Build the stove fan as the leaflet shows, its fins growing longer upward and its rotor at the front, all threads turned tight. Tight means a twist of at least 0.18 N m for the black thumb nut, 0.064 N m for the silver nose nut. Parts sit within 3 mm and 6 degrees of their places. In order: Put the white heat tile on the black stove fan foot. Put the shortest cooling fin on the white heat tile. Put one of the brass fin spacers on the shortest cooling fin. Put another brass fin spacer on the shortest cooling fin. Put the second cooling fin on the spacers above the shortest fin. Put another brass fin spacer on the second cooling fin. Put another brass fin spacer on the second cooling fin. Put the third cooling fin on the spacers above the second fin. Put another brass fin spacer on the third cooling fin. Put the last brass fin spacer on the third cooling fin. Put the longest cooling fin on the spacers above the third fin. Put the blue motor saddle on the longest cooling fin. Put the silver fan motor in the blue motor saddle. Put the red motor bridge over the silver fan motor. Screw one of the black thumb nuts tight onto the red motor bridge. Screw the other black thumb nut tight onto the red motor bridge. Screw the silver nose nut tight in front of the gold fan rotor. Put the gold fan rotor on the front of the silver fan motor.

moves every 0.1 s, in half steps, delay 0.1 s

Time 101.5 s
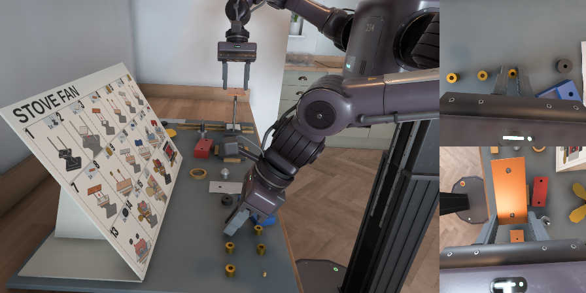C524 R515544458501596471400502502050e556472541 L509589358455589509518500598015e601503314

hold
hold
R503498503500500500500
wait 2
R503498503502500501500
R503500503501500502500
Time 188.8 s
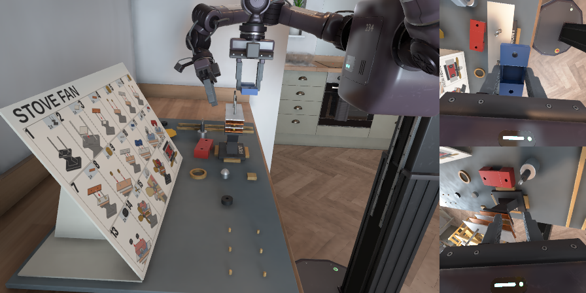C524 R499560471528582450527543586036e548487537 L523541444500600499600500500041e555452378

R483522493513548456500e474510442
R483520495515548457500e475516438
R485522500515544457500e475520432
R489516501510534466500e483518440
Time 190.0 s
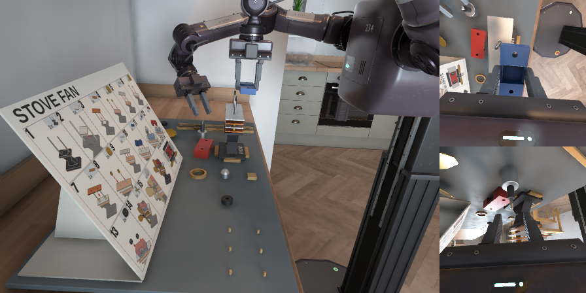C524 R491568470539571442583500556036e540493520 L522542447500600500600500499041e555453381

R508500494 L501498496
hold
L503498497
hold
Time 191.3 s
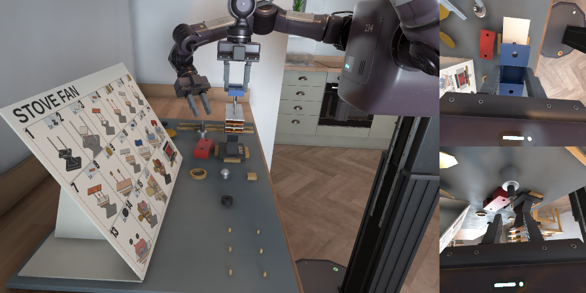C524 R491568470539571442583500556036e540493520 L515543447500600500600500498041e553455384

L502506499
hold
hold
hold
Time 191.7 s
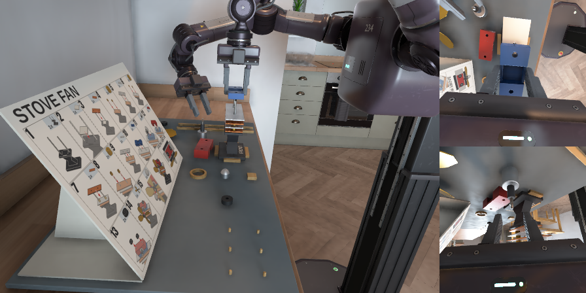C524 R491568470539571442583500556036e540493520 L515545447500600500600500499041e552455384

hold
hold
L504496499
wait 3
R504508499 L502504499
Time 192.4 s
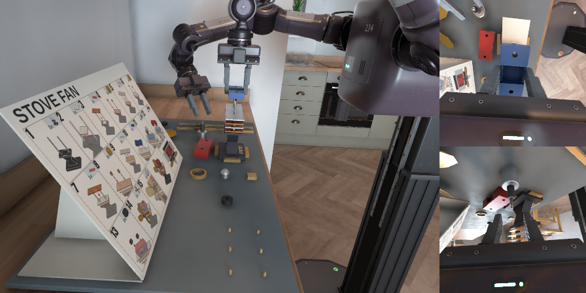C524 R491568470539571442583500556036e540493520 L515545448500600500600500499041e552455383

R504518499 L502510499
R505530497501500498500 L505520497
R505538497 L502528499
R505538497 L503540497
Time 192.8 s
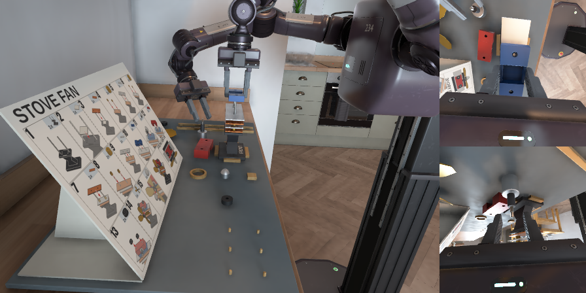C524 R492573470540571442582499557036e540495519 L515547448500600500600500499042e551456383

R502534501 L503554497
R502522499 L502536499
R505510497 L502518499
hold
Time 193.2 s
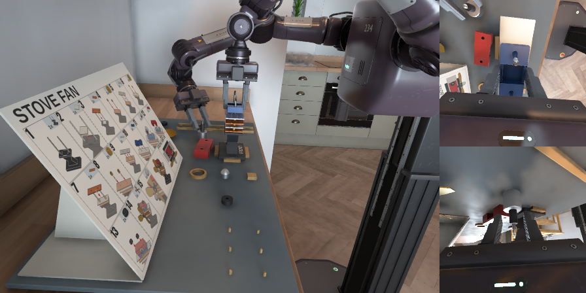C524 R491580470540571442582499557036e539500517 L515556448500600500600500498041e549460384

R506500500
hold
R504500499500500500464 L503504497498502499514
hold
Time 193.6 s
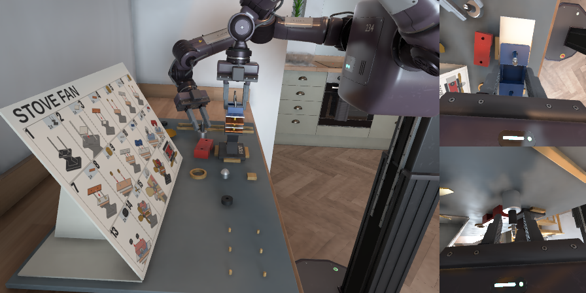C524 R491580470540571442583500556036e539500517 L515556448500600501600500499041e548461383

R504498499
L505504497
hold
hold
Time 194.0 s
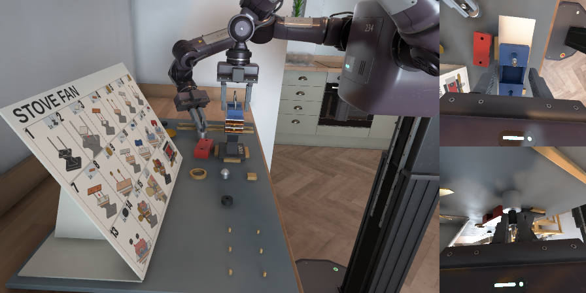C524 R491580470540571442582500557013e539500517 L515557447500600501600500498055e548461383

hold
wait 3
R507496498
hold
R504496499
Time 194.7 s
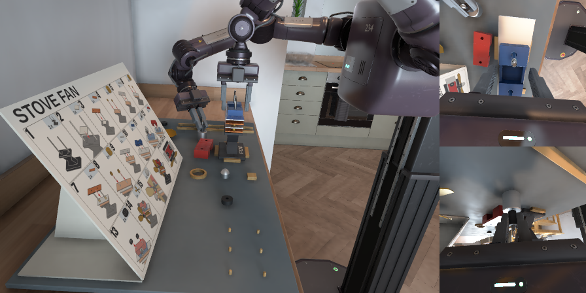C524 R491580470540571442582500557013e539500518 L515557447500600500600500498055e548461384

hold
hold
R505488497 L502488499
R507476498501500502500 L503476497500498500500
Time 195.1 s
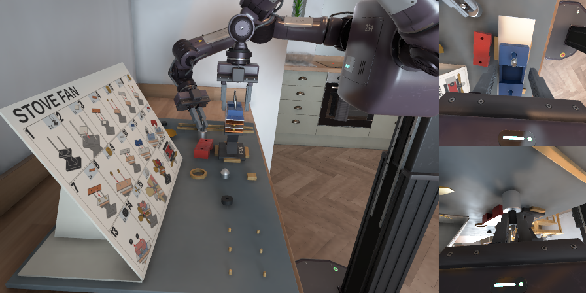C524 R491580470540571442582500557013e539500517 L515557447500600500600500498055e548461384

R510462495500498513500 L506466487500490500500
R515448492501494523500 L512464474500480500500e515482479
R521440487505490539500 L518474453500462500500
R524438484507486552500 L524488434500444500485
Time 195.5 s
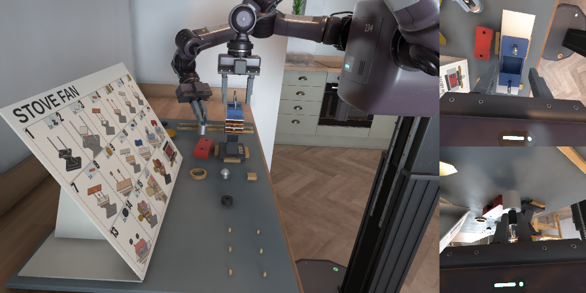C524 R492572469534575444581507558013e542495527 L516550445500600500600500506055e551458380

R523434478509484559500 L524498420500434500500
R526432475513482560500 L523502411500430500500
R531434474519480560500 L520504408500428500500
R533436474522478557500 L517506409500426500500e532510430
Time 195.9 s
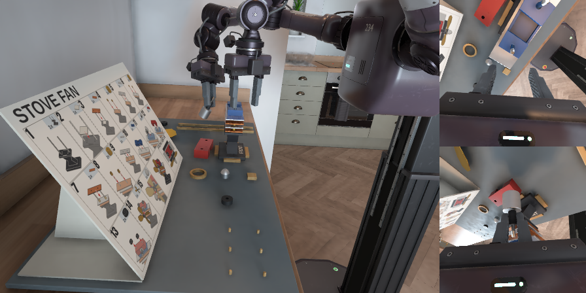C524 R497558465504588453564534569013e553489545 L520549428500600500586500552050e554460363

R535440473527478556500 L513510410500426500500e539502441
R540444472531480555500 L510512411500428500500e538510443
R545450470534480552500 L504518411498428499500
R548456466537480549500 L497524413498426499500
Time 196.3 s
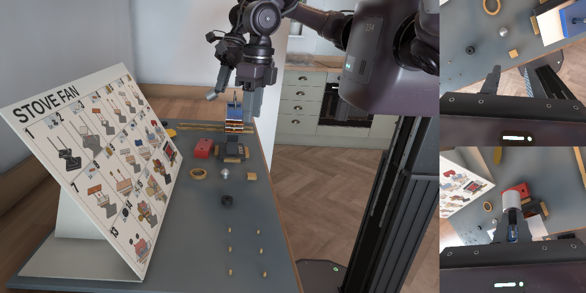C524 R504545459470591470535540585012e558478547 L523551408499600501544500590040e563462347

R551468463542480548500e492410408 L491534420500426500500
R555480462544480547500e510384371 L485542424500428500500
R554500466542486540500e525390349 L478552435500428500500
R545518474537490530500e533420343 L474562448499428502500
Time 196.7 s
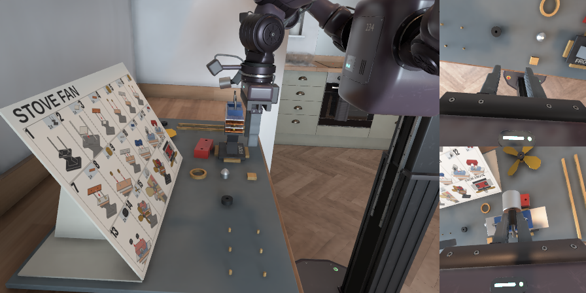C524 R515538451441580490509518598012e557458527 L520559390500600500489500599040e568470336

R529534486524494518500e526456374 L469568464498428501500
R513548498510498507500e513484416 L465570479498430499500
R503544505e505498449 L469560491500442500500
R503530505e503502470 L480542498499460502500e482530505
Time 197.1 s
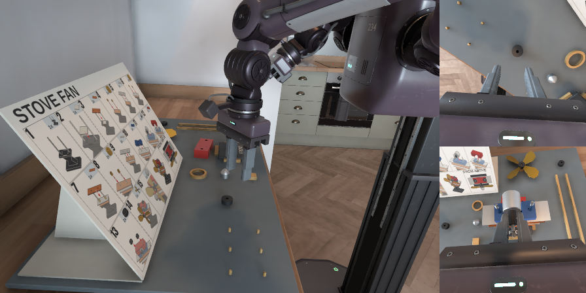C524 R522545447429571502503499600013e563446499 L513574381500600500438500579040e564478335

R506514502e501502484 L492520500499478502500
Re500502494
hold
hold
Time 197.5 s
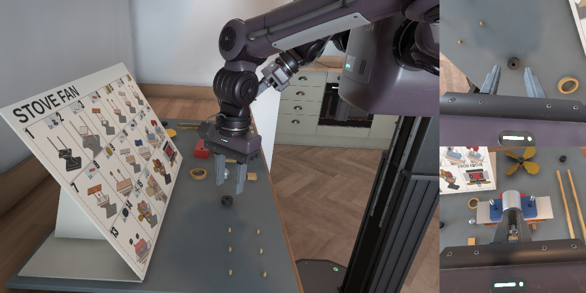C524 R522549447429571502503500600013e564446495 L510580380500600500424500565040e562482335

hold
R501500504 L499498502
R501502504499500502500
R501506502
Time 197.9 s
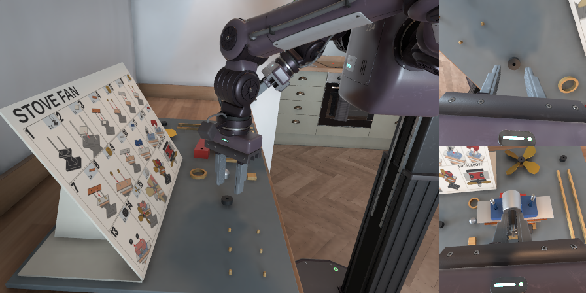C524 R522549447430571502502500600013e563446495 L510580380500600500424500565040e562482335

R501508502
R501508502
R501508502500498500500
R501506502
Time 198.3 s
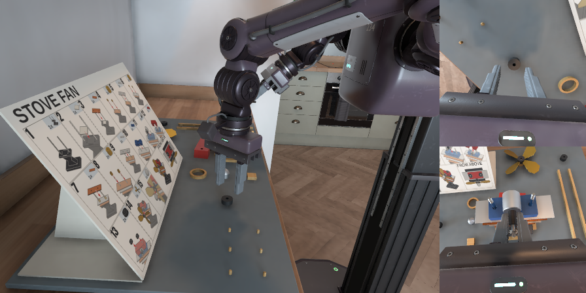C524 R521551447429570502502500600013e562447494 L510580380500600500424500565040e562482335

R503504503
R503506503
R503506503
R502504501
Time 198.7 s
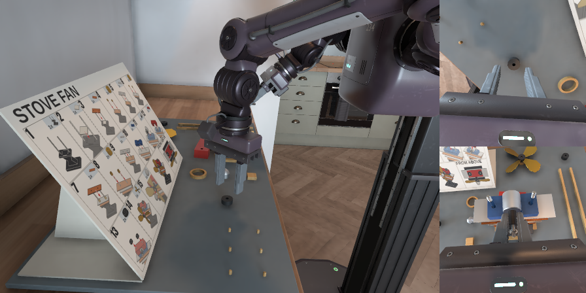C524 R521552447429571501502500600013e562448493 L510580380500600500424500565040e562482335

R502502501
hold
hold
R503502503500500500514
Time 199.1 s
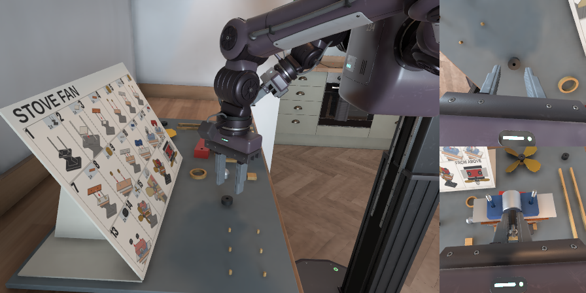C524 R521553447429570502502500600013e561448492 L510580380500600500424500565040e562482335

hold
hold
hold
hold
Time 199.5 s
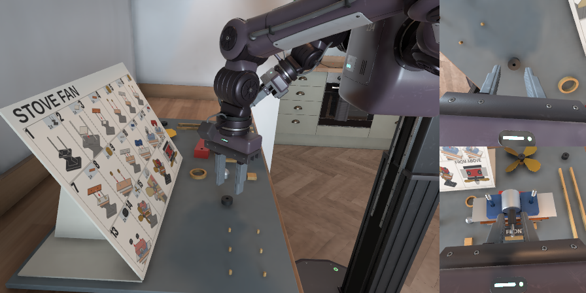C524 R521554447429570502502499600027e561448492 L510580380500600500424500565040e562482335

hold
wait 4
R501498504
R500498506
R501500504
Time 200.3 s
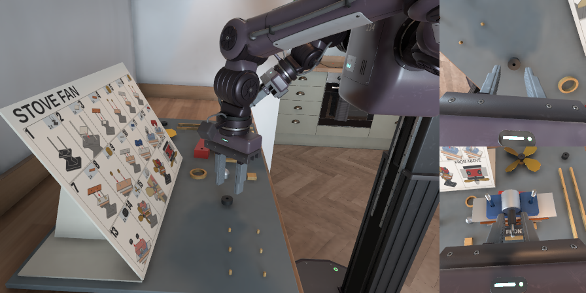C524 R521554448429570502502499600027e561448492 L510580380500600500424500565040e562482335

hold
hold
R504496501
R510492501
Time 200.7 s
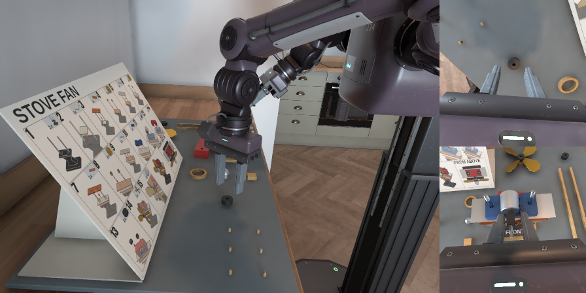C524 R521554448429570502502499600027e561448493 L510580380500600500424500565040e562482335

R518484503
R529474502
R535468502
R529462509499500496500
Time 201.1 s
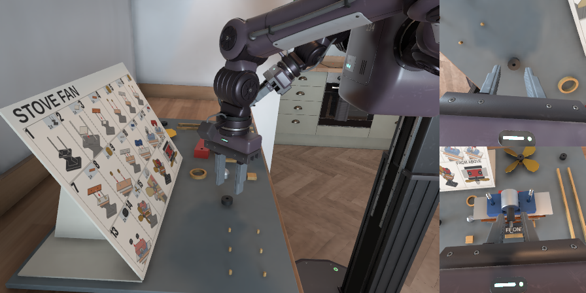C524 R524551448429570501502500600027e563446494 L510580380500600500424500565040e562482335

R514458517497502489500
R480458532497504476500
R446462540496504465500e503514622
R421486534496504459500e488530588
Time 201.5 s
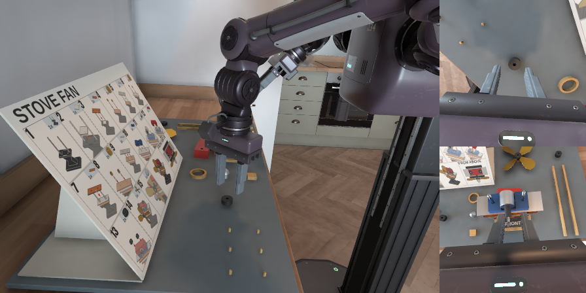C524 R526542451436577502503501600027e566443508 L510580380500600500424500565040e562482335

R410516521496504457540e466542538
R415548504496504457540e445550494
R428572489496506459540
R446590479498506460540
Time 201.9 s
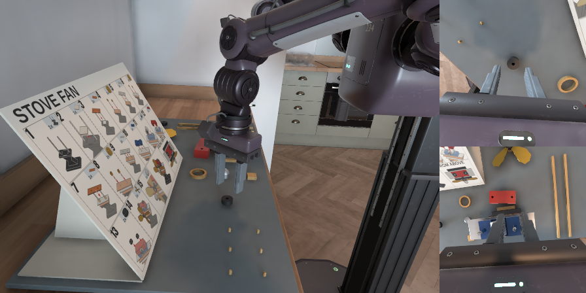C524 R507545456464593500507503600032e560452519 L510580380500600500424500565040e562482335

R457598477498506460540
R468602474498506460540
R477600474497506461540
R484578478499504470500
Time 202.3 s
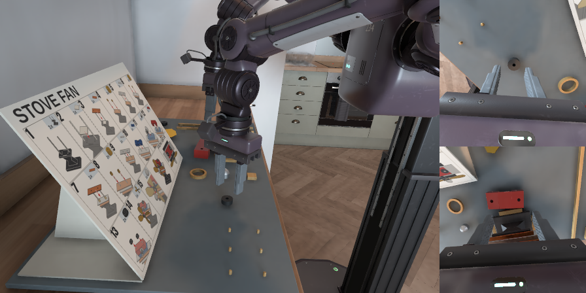C524 R496566451496600499513501599067e546468505 L510580380500600500424500565040e562482335

R491550487499502481500
R497522495500502492500
hold
R503498503
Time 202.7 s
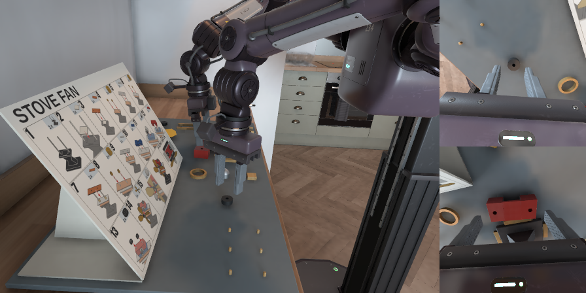C524 R493579447514599499515499599107e541481493 L510580380500600500424500565040e562482335

hold
R501500502
R501508502
R503520503498500499500
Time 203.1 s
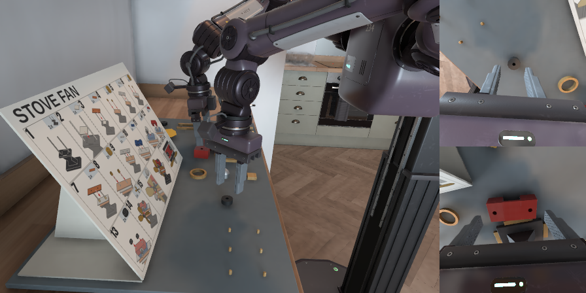C524 R493579447513599499515499599107e541481493 L510580380500600500424500565040e562482335

R503530503
R503536503e491540495
R503528503e493534496
R503516503e496522493
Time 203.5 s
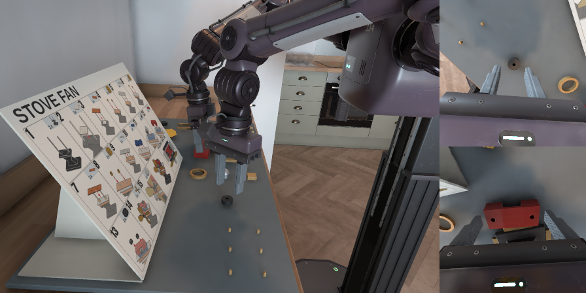C524 R493586447514599498515500599107e540486493 L510580380500600500424500565040e562482335

hold
hold
R503498503
R503498503500500500460
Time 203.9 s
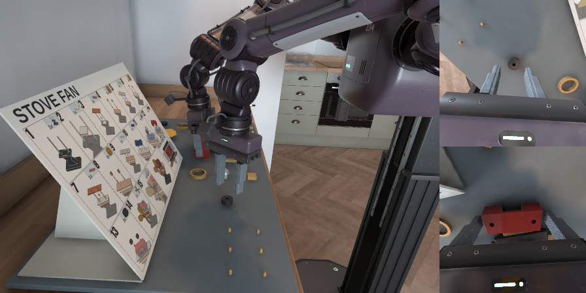C524 R493588447514599498515500599107e539488493 L510580380500600500424500565040e562482335

R503498503500500500460
R503498503500500500460
hold
R503498503499500502460
R503498503499500502460
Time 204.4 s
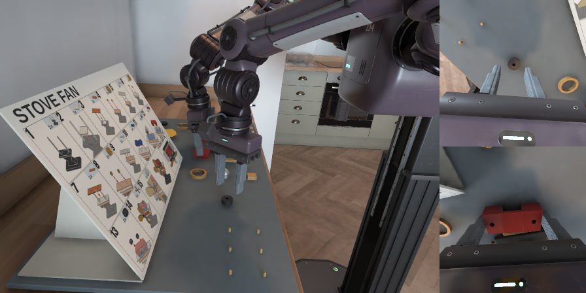C524 R493588447514599498515500599092e539488493 L510580380500600500424500565040e562482335

R503500503500500500490
R504500501500500500490
R504500501500500500490
hold
hold
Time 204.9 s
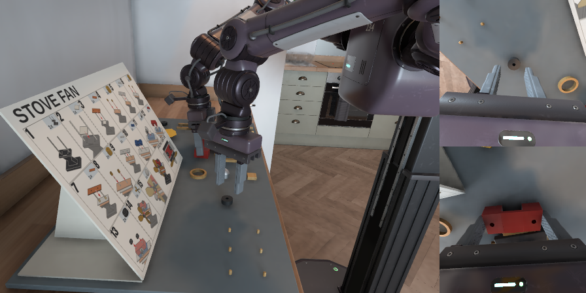C524 R493588447513599498515500599091e539488493 L510580380500600500424500565040e562482335

hold
hold
R503488503
R503472503
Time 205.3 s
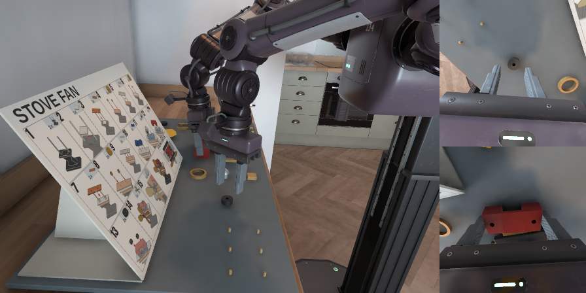C524 R493588447514599498515500599091e539488493 L510580380500600500424500565040e562482335

R501440502500498500500
R503412503500496500500
R506390502500494500500
R510380503500494500500
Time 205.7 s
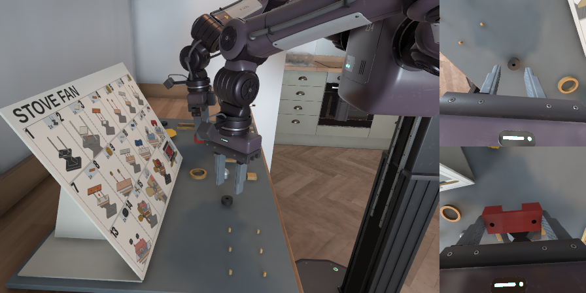C524 R493573447513599498513500599091e541481494 L510580380500600500424500565040e562482335

R513376504500494500500
R522382503500492500500
R543394503500492500500e540432500
R565414505501494498500e543432517
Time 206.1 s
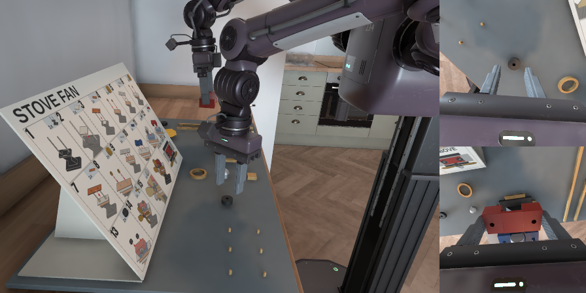C524 R497547447513599499507500600091e547466495 L510580380500600500424500565040e562482335

R590450506501494498500e532452545
R605484507500494500500e517476560 L503498503
R588502506500496500500e508494550
R560508503499496498500e501502530
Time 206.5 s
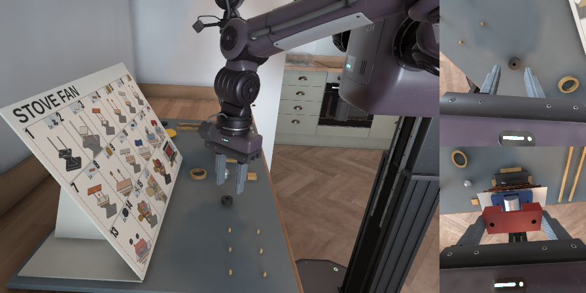C524 R516538448513599500503500600091e555454505 L510580380500600500424500565040e562482335

R531508501
hold
hold
hold
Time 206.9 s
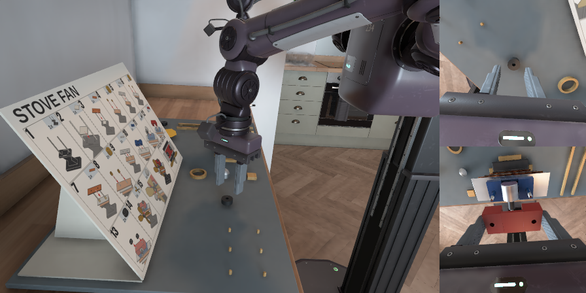C524 R521539448514599500501500600091e556454510 L510580380500600500424500565040e562482335

hold
hold
hold
hold
hold
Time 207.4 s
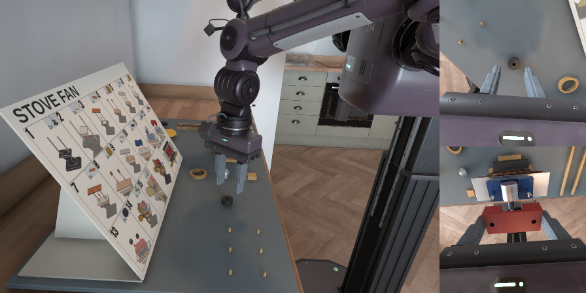C524 R521539448514599500501500600091e556454510 L510580380500600500424500565040e562482335

R487500502
R472500504
R470502503
R477502501
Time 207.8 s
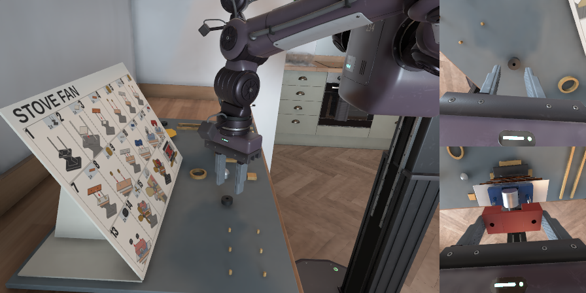C524 R517539448514599500502500600091e555455508 L510580380500600500424500565040e562482335

R489504503
R497506503
R503510503
R504510501
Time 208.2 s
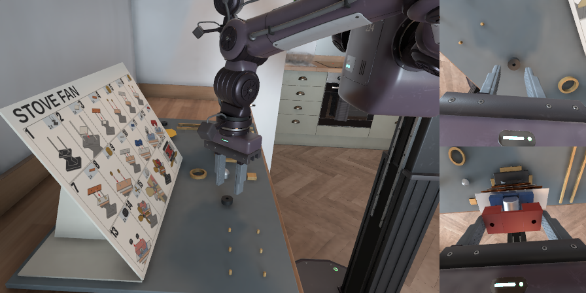C524 R514541448514599500501500600091e554456506 L510580380500600500424500565040e562482335

R504506501
hold
hold
hold
R503502503
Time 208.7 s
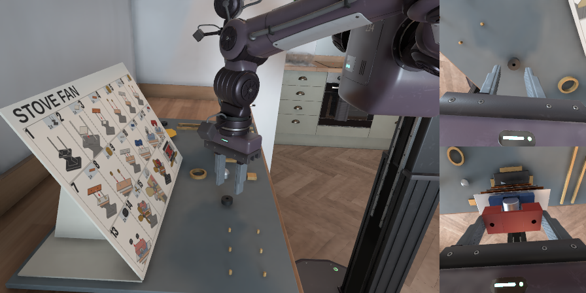C524 R514543448514599500501500600091e553457506 L510580380500600500424500565040e562482335

R501506502 L503500503
R501512502 L501510502
R501518502 L499520502
R503524503 L499534502
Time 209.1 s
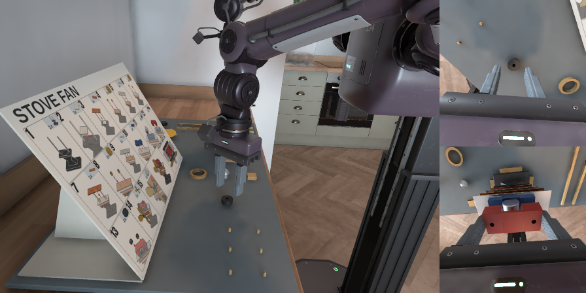C524 R514545448514599500501500600091e553458506 L510582380500600500424500565040e562482335

R503524503 L502542501
R503518503 L502532501e489530501
R504510501 L503516503e494522498
L504506501e496512501
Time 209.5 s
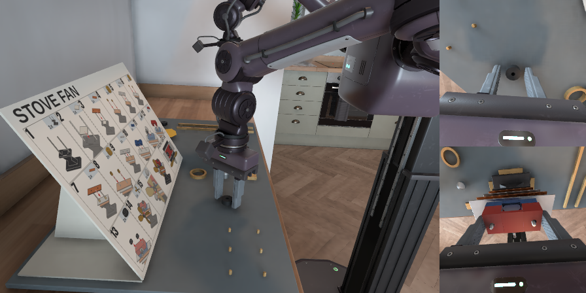C524 R514550448514599500502500600091e551460507 L509590380500600500424500565040e560487336

hold
R503498503
R501500502500500500514 L501496502500500500460
hold
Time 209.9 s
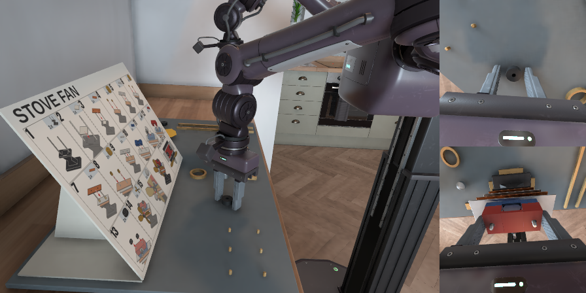C524 R514550448514599500501500600091e551460507 L509590380500600500424500565040e560488335

hold
hold
hold
R503498503
